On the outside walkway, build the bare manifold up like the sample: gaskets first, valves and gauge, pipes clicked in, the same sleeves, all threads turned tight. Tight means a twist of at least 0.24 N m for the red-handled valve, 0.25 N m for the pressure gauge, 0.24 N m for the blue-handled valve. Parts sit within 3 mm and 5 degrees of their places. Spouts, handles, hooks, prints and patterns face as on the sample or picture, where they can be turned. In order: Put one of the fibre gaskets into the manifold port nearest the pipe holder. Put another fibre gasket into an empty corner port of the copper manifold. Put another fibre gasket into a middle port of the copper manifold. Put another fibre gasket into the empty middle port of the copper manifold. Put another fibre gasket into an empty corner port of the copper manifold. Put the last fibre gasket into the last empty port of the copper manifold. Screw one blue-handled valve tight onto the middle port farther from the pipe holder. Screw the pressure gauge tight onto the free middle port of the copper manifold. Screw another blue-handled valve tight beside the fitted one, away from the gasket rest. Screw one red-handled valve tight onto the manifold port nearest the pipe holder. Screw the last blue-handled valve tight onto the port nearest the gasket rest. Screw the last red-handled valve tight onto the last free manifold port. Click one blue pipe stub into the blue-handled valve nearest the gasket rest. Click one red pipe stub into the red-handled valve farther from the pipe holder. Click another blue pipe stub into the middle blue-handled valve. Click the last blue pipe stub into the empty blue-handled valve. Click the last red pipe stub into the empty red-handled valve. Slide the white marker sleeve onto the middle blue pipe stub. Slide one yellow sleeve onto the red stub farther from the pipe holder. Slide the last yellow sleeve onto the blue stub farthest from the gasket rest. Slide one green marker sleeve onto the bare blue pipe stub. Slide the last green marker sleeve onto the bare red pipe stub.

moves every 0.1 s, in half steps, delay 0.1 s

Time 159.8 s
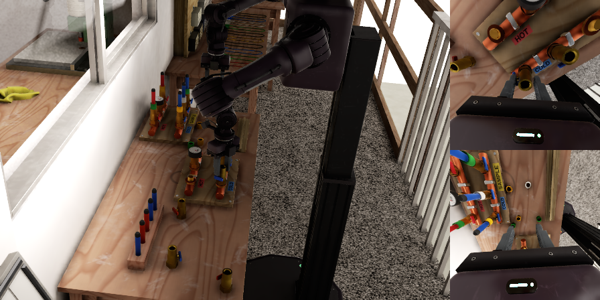C531 R502714729500600500600500490046e557622770 L512748625500600500565500576037e502647558

L502502499500384500500e519524491
L502500501500384500500
L502500501500384500500
L502502499500384500500
L502500499500384500500
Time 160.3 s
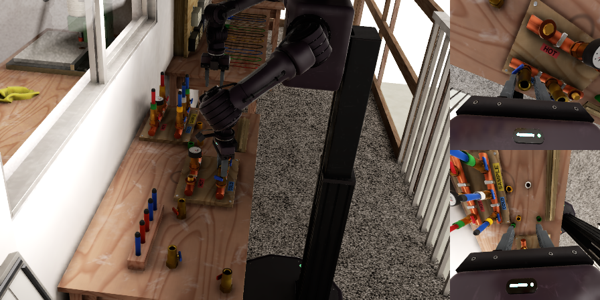C531 R502714729500600500600500490046e557622770 L512748625500600500461500592037e508654555

L502500499500384500500e518520494
L501500498500384500500
L501502498500384500500
L502502501500384500500
L502500499500392500463e503506503
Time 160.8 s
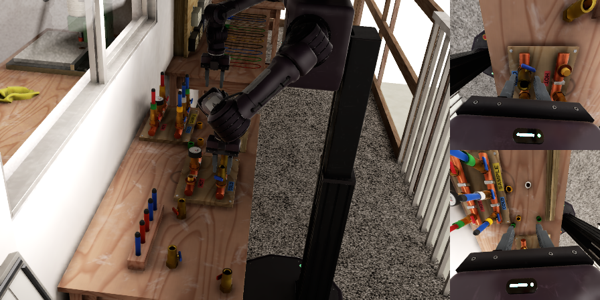C531 R502714729500600500600500490046e557622770 L512748625500600500400500508037e514660553

L502500499500432500500
L500500500
L502500501500496500500
hold
L501500498
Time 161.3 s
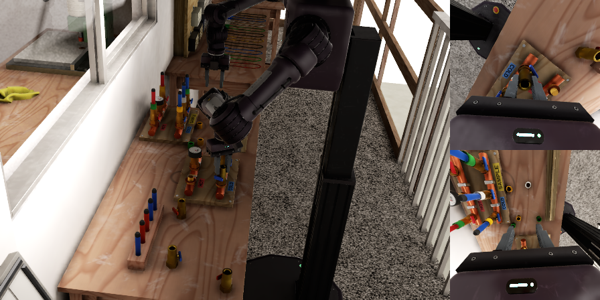C531 R502714729500600500600500490046e557622770 L512748625500600500410500457025e514662553

L501500498500508500500
L501500498500546500500e487486503
L501500498500586500500
L501500498500604500500
L501500498500608500500
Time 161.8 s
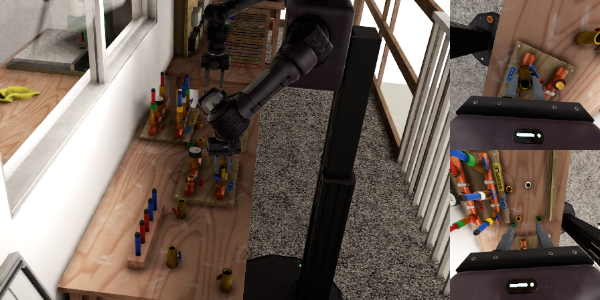C531 R502714729500600500600500490046e557622770 L512748625500600500401500488025e512659553

L501500498500608500500e477474508
L501500498500608500500
L501500498500610500500
L501500498500608500500
L499500498500608500500
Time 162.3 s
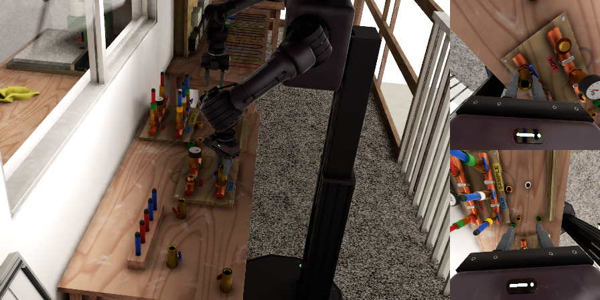C531 R502714729500600500600500490046e557622770 L513749625500600500437500578025e507653555

L498500499500608500500e476470514
L498500499500610500500
L498500499500610500500
L500500500500608500500
L500500500500608500500
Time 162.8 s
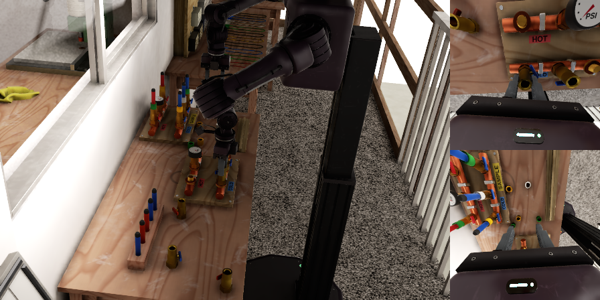C531 R502714728500600500600500490046e557622770 L513749625500600500534500594025e501646559

L500500500500608500500e477466523
L500500500500608500500
L500500500500608500500
L500500500500608500500
L500500500500608500500
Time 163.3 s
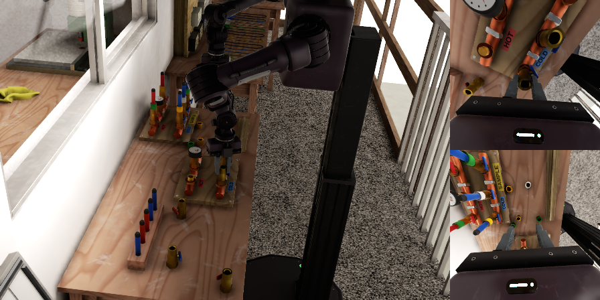C531 R502714729500600500600500490046e557622770 L512749625500600500598500521025e496638565

L500500500500606500500e492484514
L500500500500590500500
L500500500500570500500e501502498
L500500500500550500500
L500500500500532500500
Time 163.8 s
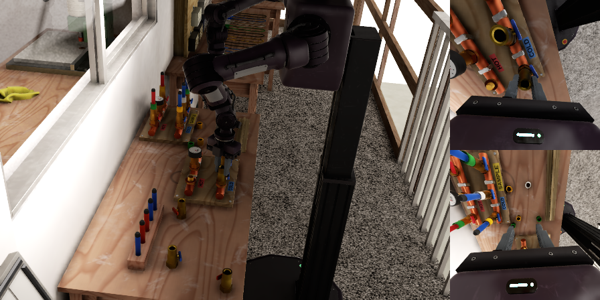C531 R502714729500600500600500490046e557622770 L512749625500600500579500439025e494635568

L500500500500518500500
hold
hold
L502500501500504500514
hold
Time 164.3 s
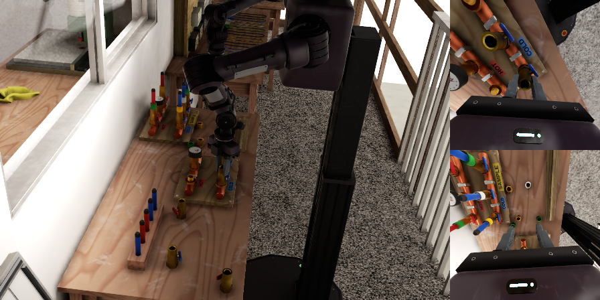C531 R502714729500600500600500490046e557622770 L512749625500600500570500428026e494634568

hold
hold
hold
hold
hold
hold
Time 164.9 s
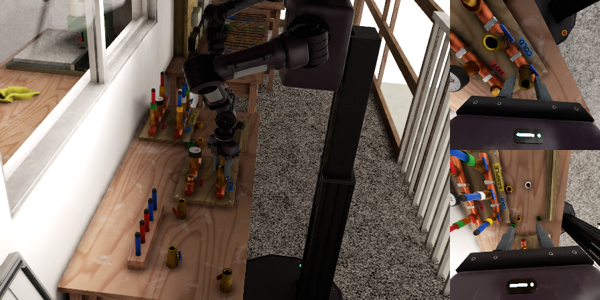C531 R502714729500600500600500490046e557622770 L512749625500600500569500427040e494634568

hold
L499468496500490500500
L494440490500474500506
L472446472500442500500
L451470450500412500500
L437490435500398500500
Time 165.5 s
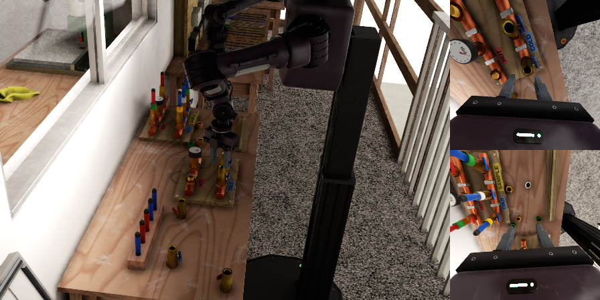C531 R502714729500600500600500490046e557622770 L508739621500600500588500453040e494629562

L430506429500396500500
L428518429500396500500
L430524429500398500500
L431534432500400500500
L436542439499402502500
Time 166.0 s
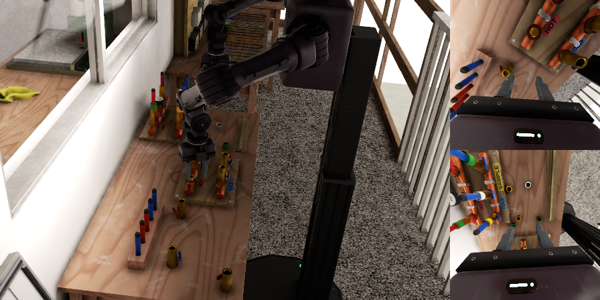C531 R502714728500600500600500490046e557622770 L489742602501600500588499547046e504630544

L456546455499418502500
L475544470499438502500
L489528487499466502500
hold
L501500502500500500500
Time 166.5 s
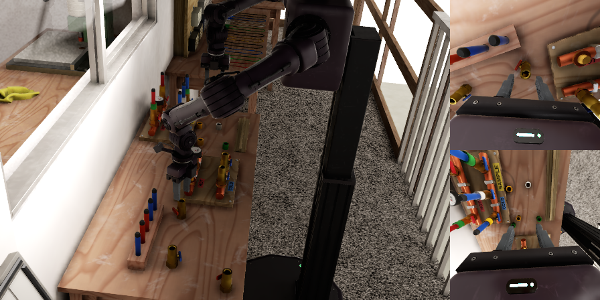C531 R502714728500600500600500490046e557622770 L480752593500600500548500588046e508637541

hold
hold
L502504499500488500500
L502508499500474500500
L502518499499472502500
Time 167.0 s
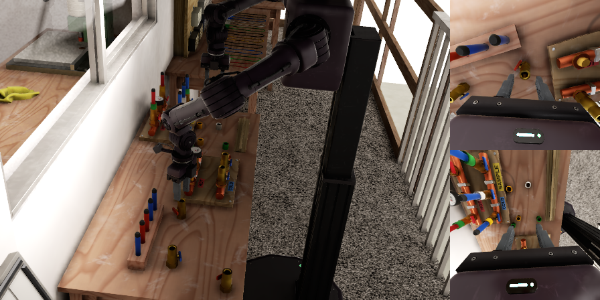C531 R502714728500600500600500490046e557622770 L480752593501600500543500590046e507637541

L502528501499478502500
L502536501500488500500
L502538499
L502532499
L502524499
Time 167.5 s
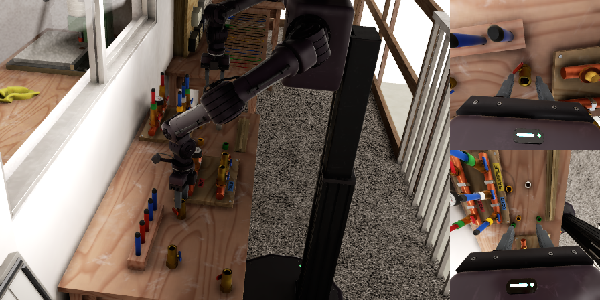C531 R502714728500600500600500490046e557622770 L480761593500600500530500595046e508642544

L502514501
hold
hold
L502500499500500500460
L502500499500498500460
L501500498500498500460
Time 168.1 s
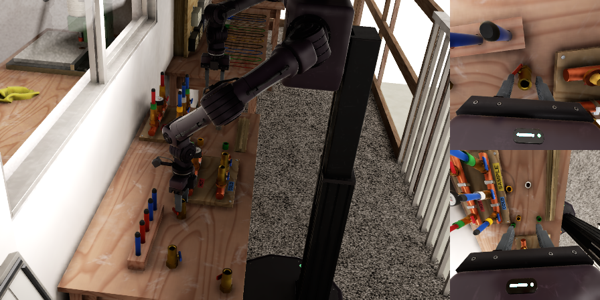C531 R502714728500600500600500490046e557622770 L480763593500600500530500595046e508644545

hold
L502500501502502501460
L502500501502502501471
L502500501500500500500
hold
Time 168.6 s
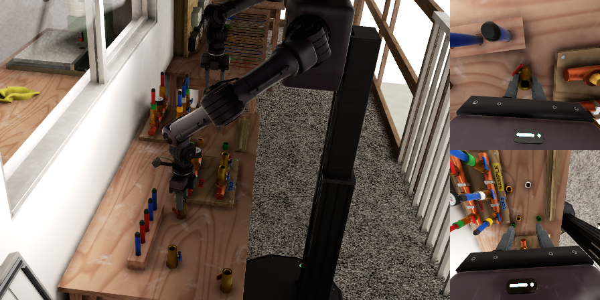C531 R502714728500600500600500490046e557622770 L480763593500600500530500595025e508644545

hold
hold
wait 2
L503466505500480500500e499482489
L503434511500454500500
L505420528499428502500
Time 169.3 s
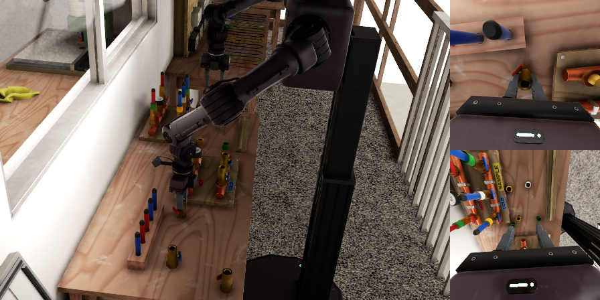C531 R502714728500600500600500490046e557622770 L480761594501600500524500597025e508643544

L511426542500408500500
L510438555500398500500
L509450558500396500500
L511460561500396500500e483512531
L511464561500394500500e482512537
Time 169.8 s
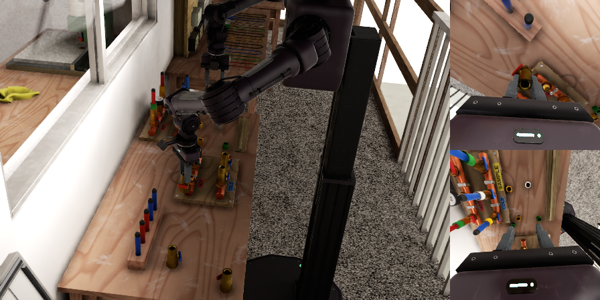C531 R502714728500600500600500490046e557622770 L482742606500600500444500583025e508642544

L511470561500394500500e481512540
L513476559500396500500e471494546
L512482557500396500500e464476548
L509486550500400500500e467472547
L507492535500414500500e479482534
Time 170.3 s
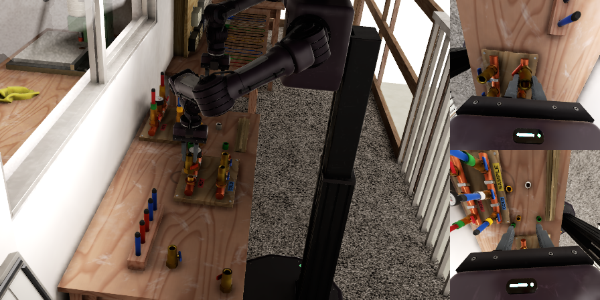C531 R502714728500600500600500490046e557622770 L484735622500600500400500499025e501642555

L505498520500434500500e491496518
L504500507502464501500
L504500501502488501500
hold
hold
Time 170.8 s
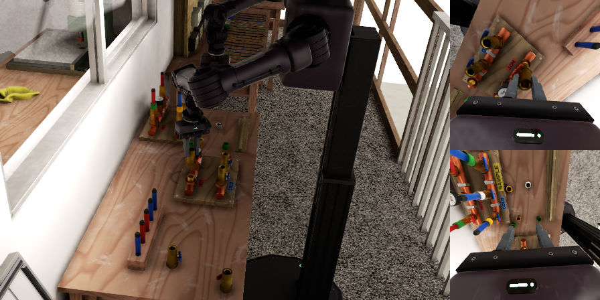C531 R502714728500600500600500490046e557622770 L485734628500600500413500452025e498640560

L503524497
L503546497
L503550497
L501542498500500500500
L502534499
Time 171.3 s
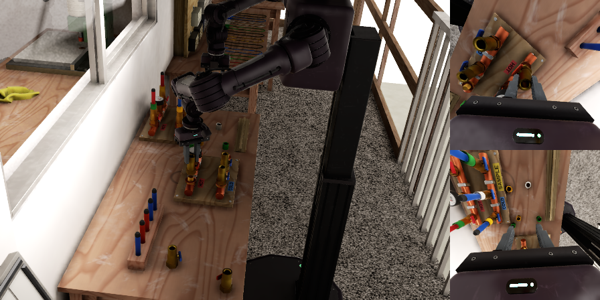C531 R502714729500600500600500490046e557622770 L485742627500600500412500452025e499644561

L502524499
L502512499
hold
L503502497
hold
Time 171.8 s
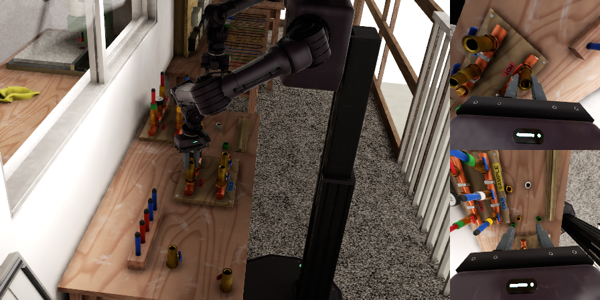C531 R502714729500600500600500490046e557622770 L485747628500600500412500452025e500646562

L503502497500508500500
L501502498500548500500
L501502498500594500500e484474514
L501502498500614500500
L501502498500618500500
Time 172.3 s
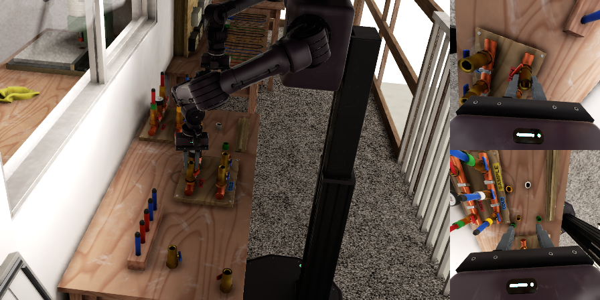C531 R502714729500600500600500490046e557622770 L485747628500600500400500497025e498644564

L500502500500618500500e482464520
L500502500500618500500
L500502500500618500500
L500502500500618500500
L500502500500618500500e486466527
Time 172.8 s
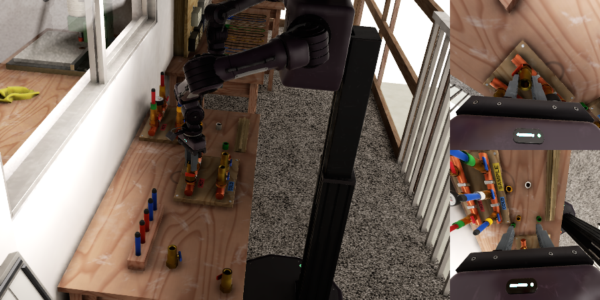C531 R502714728500600500600500490046e557622770 L485747628500600500453500588025e494635568

L500502500500618500500e490476520
L500502500500618500500e496494514
L500502500500618500500e499498502
L499502502500618500500e499498502
L499502502500618500500e500500500
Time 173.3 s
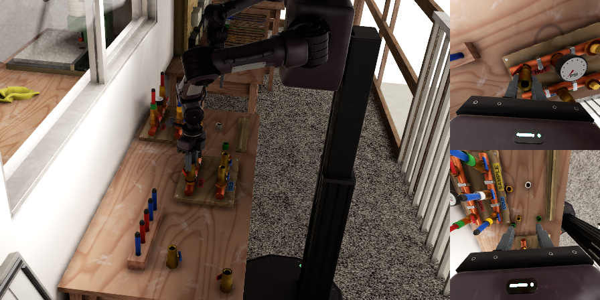C531 R502714728500600500600500490046e557622770 L485747628500600500559500581025e492630572

L499502502500618500500e502508501
L502502501500618500500e500500500
L502502501502618501500e499500504
L502504501500618500500e499502502
L502504501500618500500
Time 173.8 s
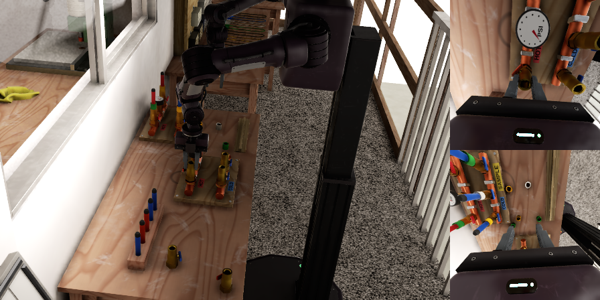C531 R502714729500600500600500490046e557622770 L485747628500600500599500483025e492629572

L502502501500610500500
L502502501500568500500
L502502501500524500500
hold
hold
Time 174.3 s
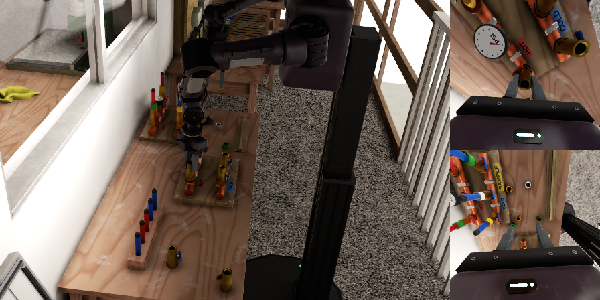C531 R502714729500600500600500490046e557622770 L485748628500600500568500427025e491626575

L502504501500500500512
hold
hold
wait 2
L502502501500498500500
L502500499500490500500
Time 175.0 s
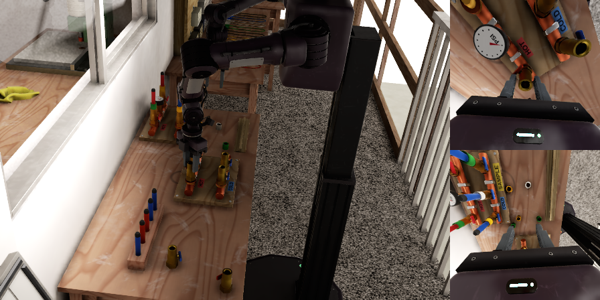C531 R502714729500600500600500490046e557622770 L485748628500600500568500427037e491626575

L502498499500452500500e509530473
L502498499500412500500
L501500496500394500500
L499500498500390500500
L501500498500388500500
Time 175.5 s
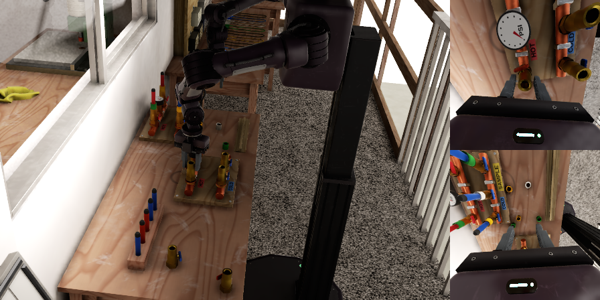C531 R502714729500600500600500490046e557622770 L485748628500600500596500474037e493633570

L502500499499390502500
L502500499499390502500
L502500501502390501500
L502502499502390501500
L501502498500390500500
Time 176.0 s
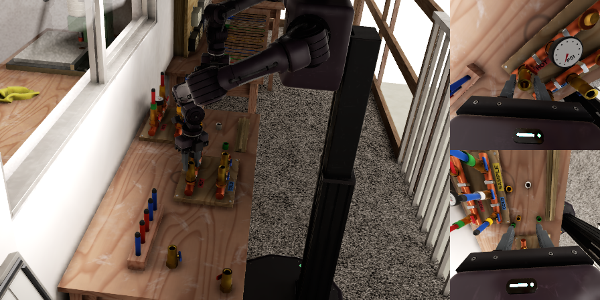C531 R502714729500600500600500490046e557622770 L485748628500600500571500571037e497642564

L501500498500390500500e509520496
L502500499500388500500
L504500499500388500500
L502502499500390500500
L501502498500390500500
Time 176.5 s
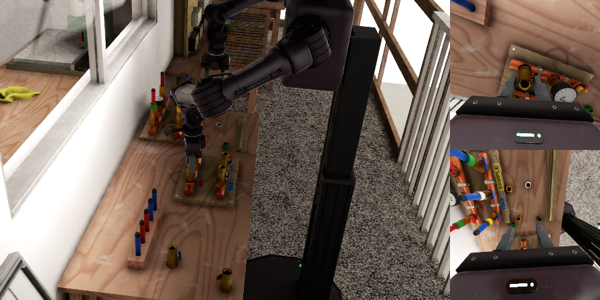C531 R502714729500600500600500490046e557622770 L485748628500600500474500597037e501649562

L502500501500390500500
L502500499500388500500e512520501
L502500499500390500500
L501500498500390500500
L501502498500390500500
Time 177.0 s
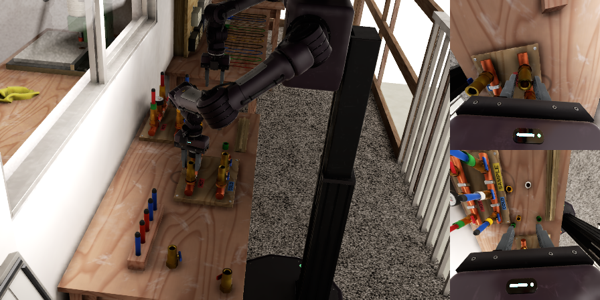C531 R502714729500600500600500490046e557622770 L485748628500600500403500526037e506655561

L502502499500388500500e514518504
L504500499500390500500e501502502
L502500501500390500500e497498503
L500500500500396500463e499502502
L502500499500436500500
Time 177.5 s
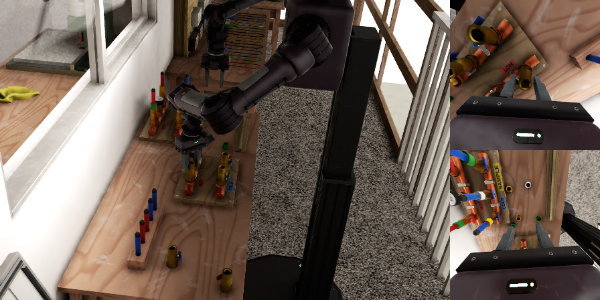C531 R502714729500600500600500490046e557622770 L485748628500600500429500430037e508659561

L502500499500478500500
hold
hold
hold
L502500501500508500500
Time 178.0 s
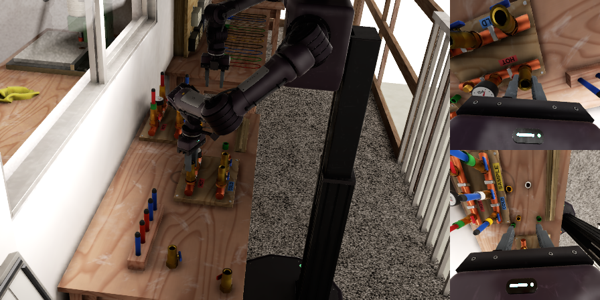C531 R502714729500600500600500490046e557622770 L485748628500600500452500412025e508659561

L502500501500546500500
L502500501500588500500e483476502
L502500501500606500500
L502500501500610500500
L500500500500612500500
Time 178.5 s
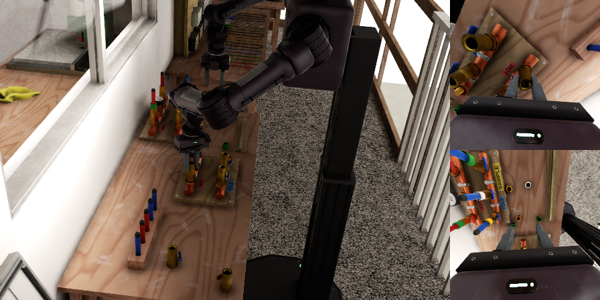C531 R502714728500600500600500490046e557622770 L485748628500600500409500459025e506655561

L500500500500612500500
L500500500500610500500
L500500500500610500500e480468507
L500500500500612500500
L500500500500610500500
